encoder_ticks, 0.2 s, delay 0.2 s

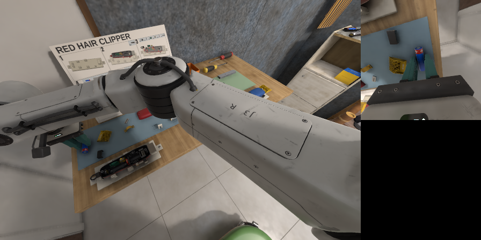R joints -9 83 -95 69 85 -83 80, 851 396 876, 0 -1 -100, 3 100 -1, 23. Torso joints 390. Base. Head -28 54. Camera 506 161 1301, 51 -27 -81, -47 -88 0
1940,2995,967,2828,3020,1101,2963,23,390,0,0,2048,1730,2667

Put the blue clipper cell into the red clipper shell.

1939,2995,967,2827,3020,1101,2963,15,390,0,0,2048,1730,2667
